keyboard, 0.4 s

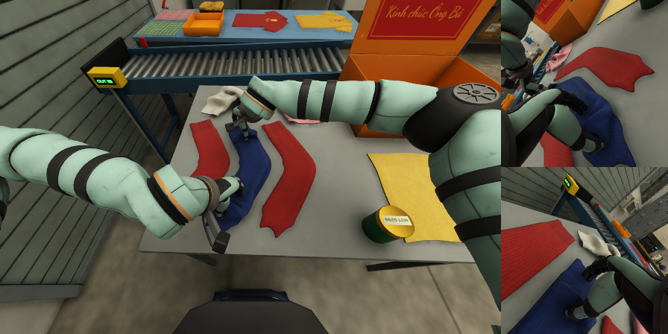R -30 380 406, -1 100 3, -41 -3 91, 56, tips 12 5 105, 17 74 105, 3 73 105. L -48 380 157, -3 100 -3, -51 -4 -86, 55, tips 13 -5 105, 17 -73 105, 3 -73 105. Base. Head 0 36. Camera 402, 0 82 57, 100 0 0

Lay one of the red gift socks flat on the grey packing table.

R> a2 w4 k1 l1 x1 L> d1 s7 i1 e1 l1 x1
